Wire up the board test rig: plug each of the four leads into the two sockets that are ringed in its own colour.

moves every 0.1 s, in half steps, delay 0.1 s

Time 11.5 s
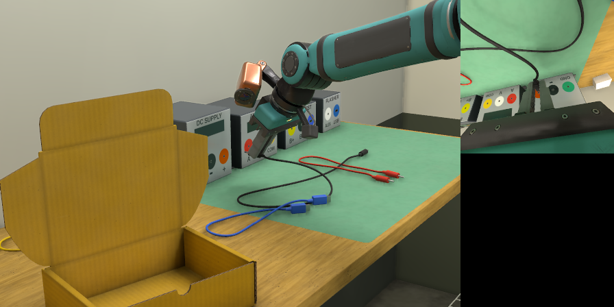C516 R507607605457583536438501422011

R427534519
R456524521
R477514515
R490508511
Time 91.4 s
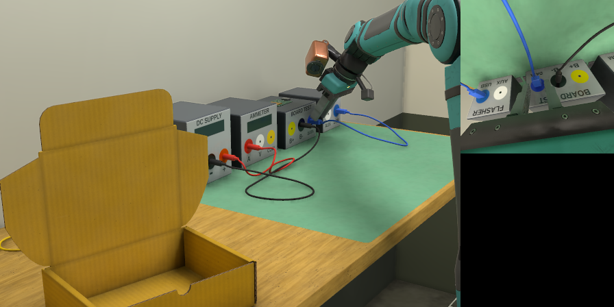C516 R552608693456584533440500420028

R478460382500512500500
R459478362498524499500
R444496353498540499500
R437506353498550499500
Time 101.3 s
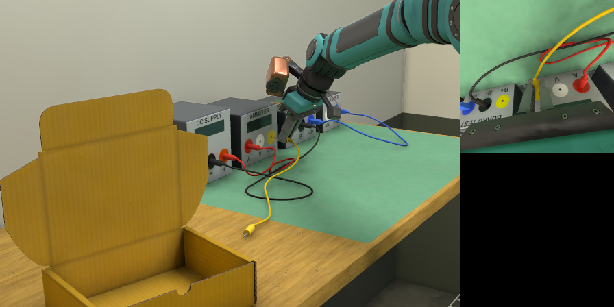C516 R528612655460587530440500420010

R491502509
R491504511
R491504511
R491506511
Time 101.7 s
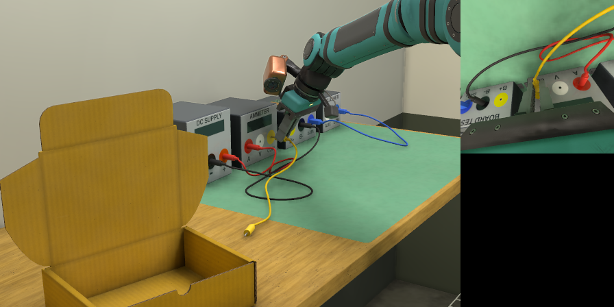C516 R526612656460587530441500419010

R489504510
R488504512
R487504514
R487504514
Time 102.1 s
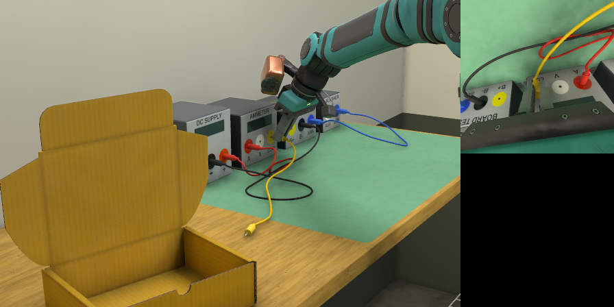C516 R525612657460587529441500419010

R485504513503500503500
R484504517
R481504518
R483504517505502504500
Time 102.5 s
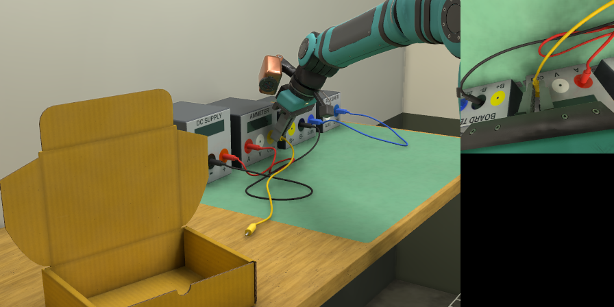C516 R524612658460587529441500419010

hold
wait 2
R494504508503500503500
R503504503502500501500
R504504502
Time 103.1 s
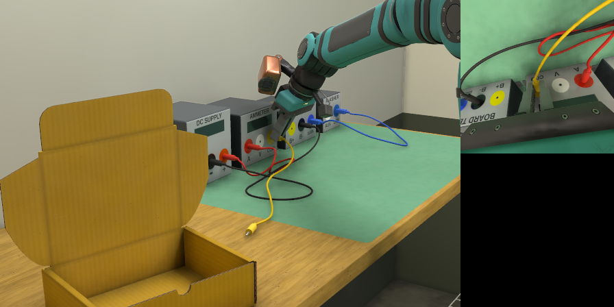C516 R523612658460587529441500419010

hold
R502504501
hold
hold
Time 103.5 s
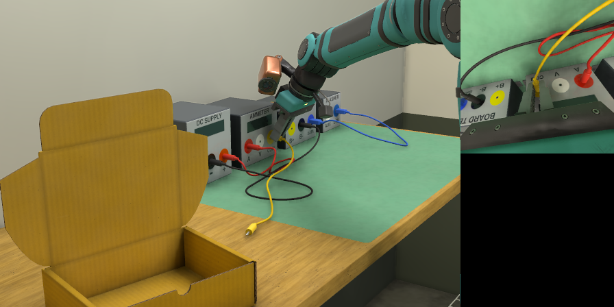C516 R523612658460586530441500419010

R502504501498500499518
hold
hold
hold
R501502503
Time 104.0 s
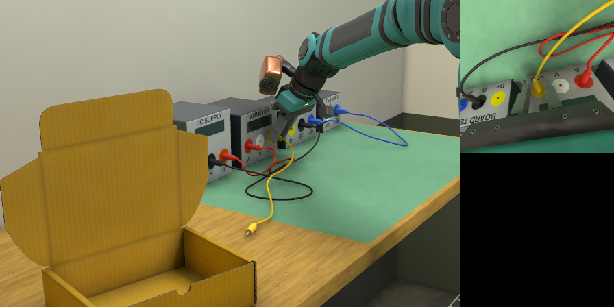C516 R524612658460587530441500419028

R501500503
R505490498
R512474492
R519458473
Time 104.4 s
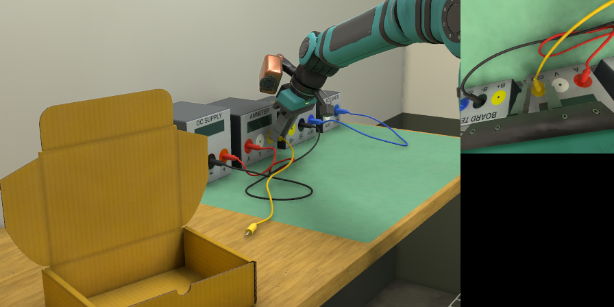C516 R524611657460587529441500419028

R521444448
R514450416502490501500
R497468386502472501500
R481492370502454501500
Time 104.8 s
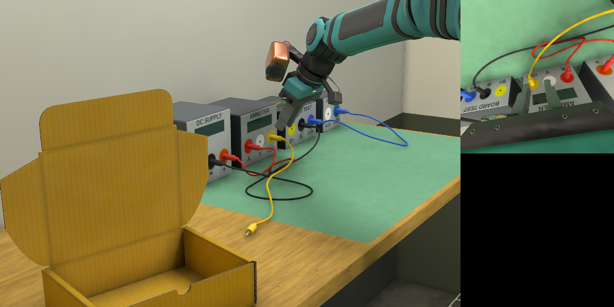C516 R527602648459586529443500418028

R470508365501440503500
R468512371501432503500
R470512380500428503500
R472508387502426501500
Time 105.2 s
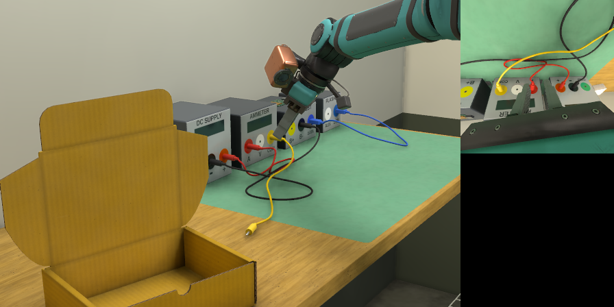C516 R523602626451586516472502404028

R471508387503422503500
R471506383502418503500
R473506376502416503500
R472508376503416501500
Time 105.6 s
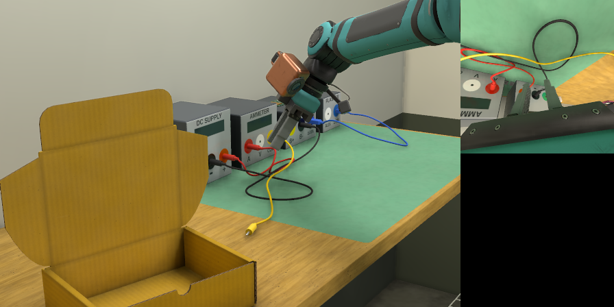C516 R518603607448585495515504401028

R475508377503416501500
R477512378502414502500
R478516378502414500500
R479524376500414498500
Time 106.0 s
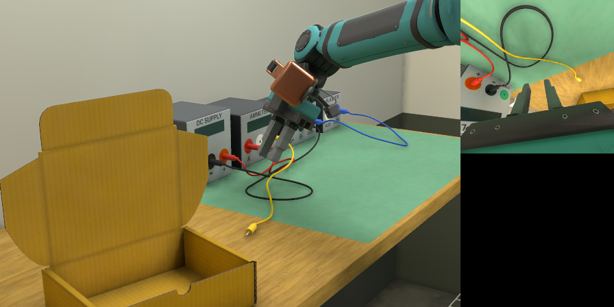C516 R514604586454585474558507419028

R478528373496418496500
R479536372493426494500
R478540376490438492500
R481540390490454493500
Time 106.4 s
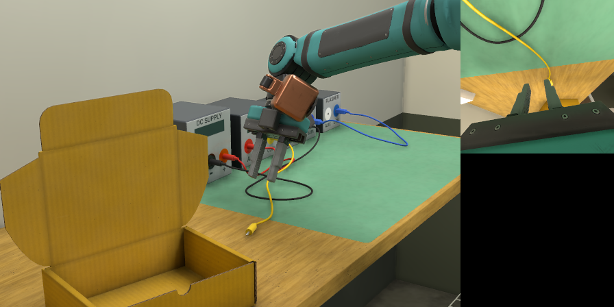C516 R511608565472586457587504452028

R483534411494470494500
R489528439495484496500
R492518464
R496512483
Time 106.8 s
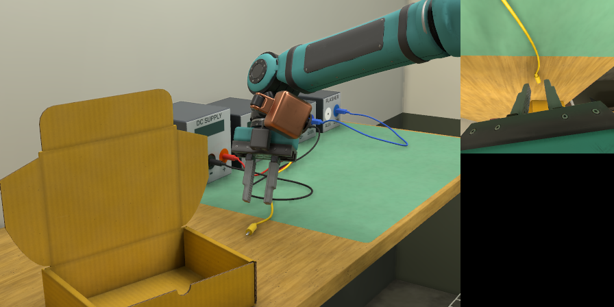C516 R508613551483585450594500467028

R497506494
hold
hold
hold
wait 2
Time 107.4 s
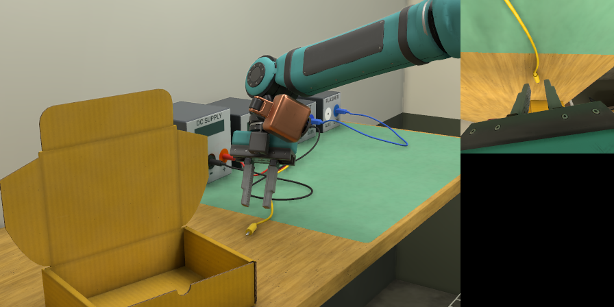C516 R508613549483585450595500468028

hold
R497512497
R494520492
R491536483
R488544478500502500500
R489544476
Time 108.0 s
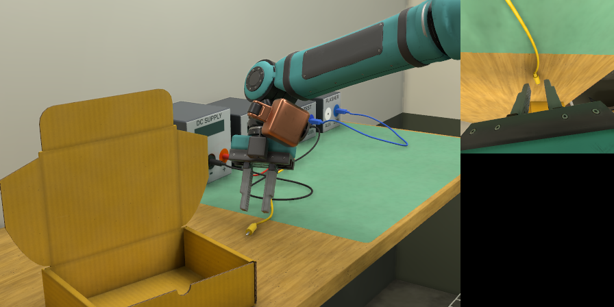C516 R507616548483585450595500468028

R492538482
R495524490
hold
hold
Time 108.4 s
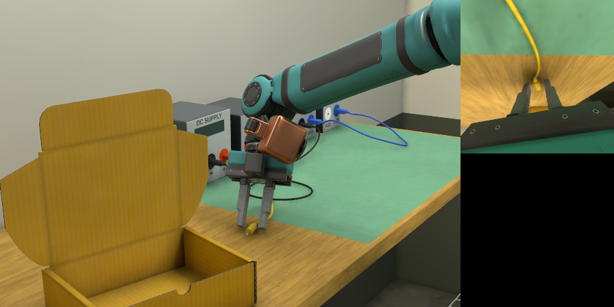C516 R505622544482585450594500467028

hold
R500504503500500500472
hold
hold
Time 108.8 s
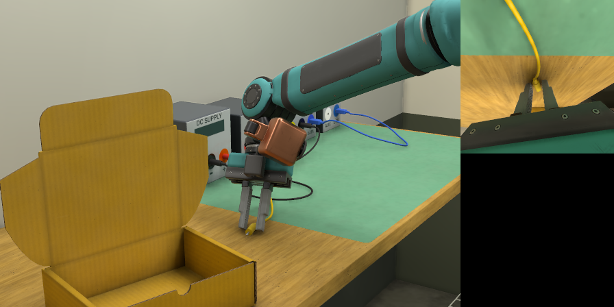C516 R505622544482585450594500467012

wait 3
R499500501
R500494503
R502476504
R508456512
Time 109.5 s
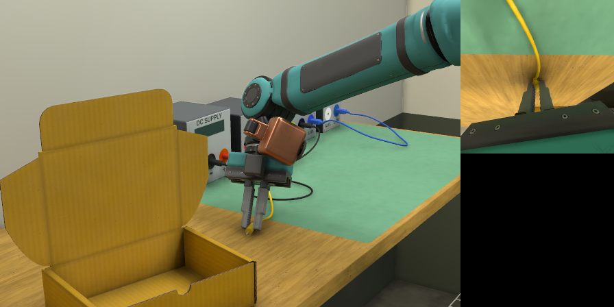C516 R505622544482585450594500467010

R523434537502502504500
R541424568505506507500
R559424599508522510500
R569432622508542509500
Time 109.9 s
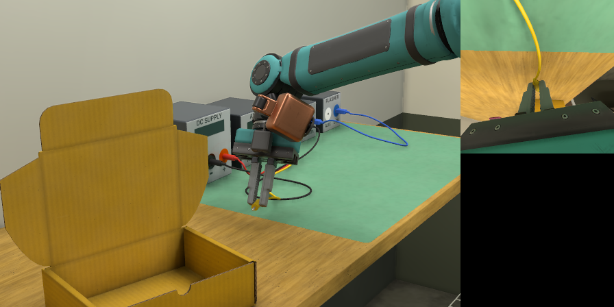C516 R509611550479585452594503465010

R576444637505560509500
R579454646503574507500
R578464651501580503500
R577472655499584502500
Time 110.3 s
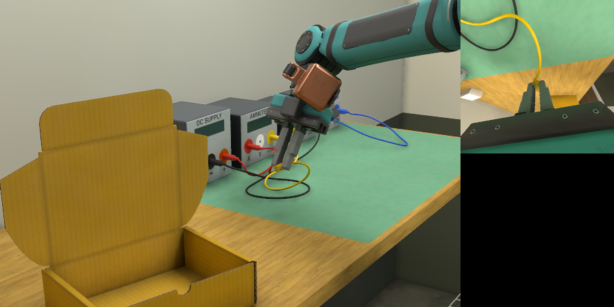C516 R522601572461585464577508437010

R574478658498586501500
R572486659496588501500
R569492661496588500500
R568498662494588501500
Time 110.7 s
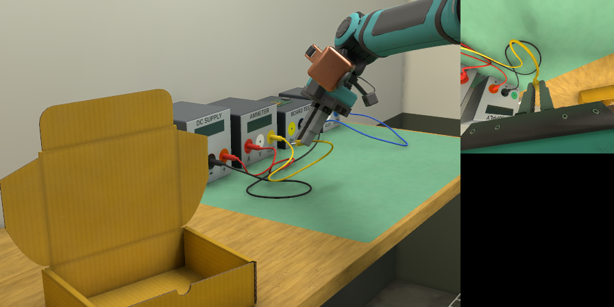C516 R534597597448584484539507408010

R565502662494588499500
R563506658494586500500
R554510645496582500500
R547514635496578500500
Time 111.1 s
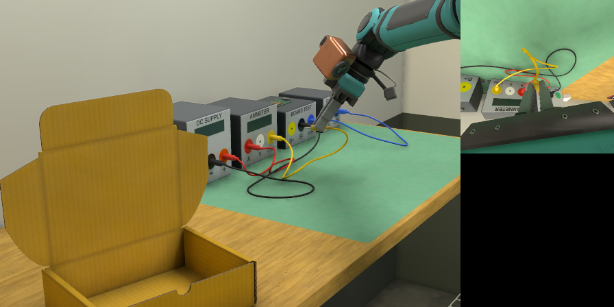C516 R544596622446584507492503400010

R539518630497570500500
R535526638496560498500
R522538648499552499500
R507550656498544499500
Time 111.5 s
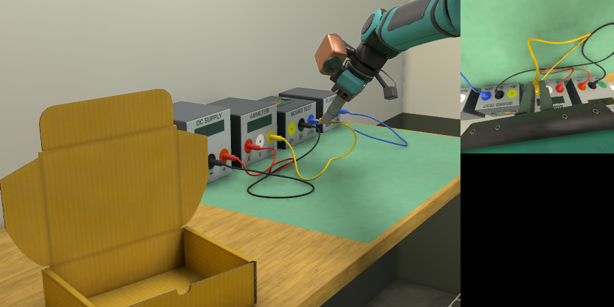C516 R551599643452584524456500410010

R482560650498532499500
R461562635
R447556603500508500500
R448546572
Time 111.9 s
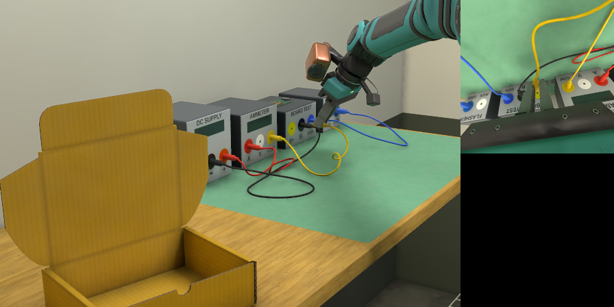C516 R548607666457585531441499419010

R461530543
R475520523
R488510512
hold
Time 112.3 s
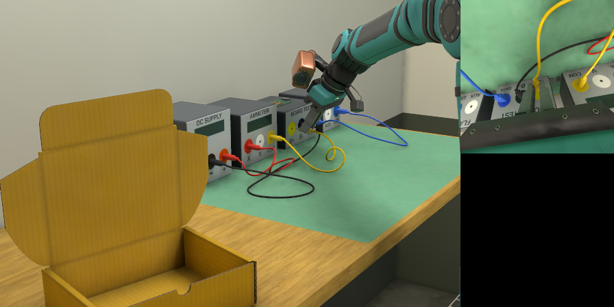C516 R542611673457585531441500419010

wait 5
R498504504
R496504505
R494506508
R492506507
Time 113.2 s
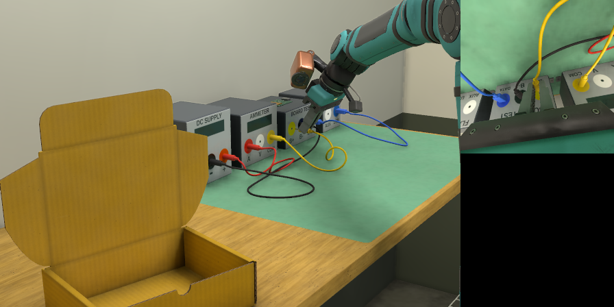C516 R542612673457585531441500419010

R491506509
R491504509
R491504509
R490504511
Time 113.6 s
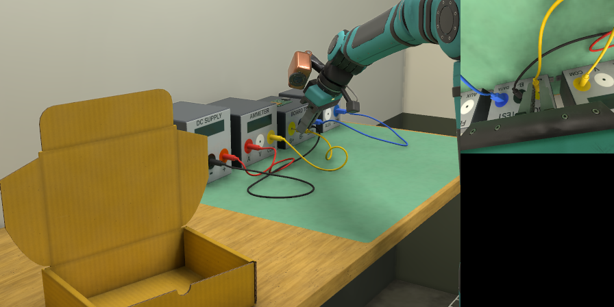C516 R540612674457585531441500419010

R488504510
R488504510
R488504512
R485504513
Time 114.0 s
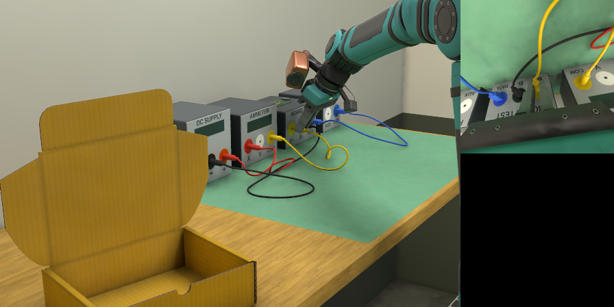C516 R539612675458585531441500419010

R487504514501500503500
R485504513
R483504516503500504500
R480504517505500504500
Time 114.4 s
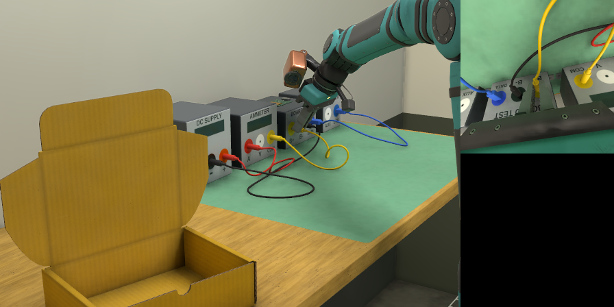C516 R538612676458585531441499419010

R484504514
hold
hold
R487504514
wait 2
R495504506503500504500
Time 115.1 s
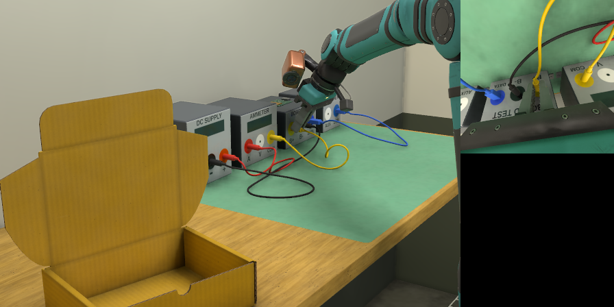C516 R537612677458585531441500419010

R502504501502500501500
hold
R502504501
hold
R500504500499500502500
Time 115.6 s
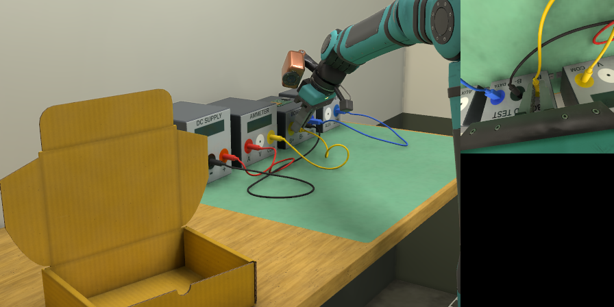C516 R537612677458585532441500420010

hold
hold
R501504503500500500500
hold
hold
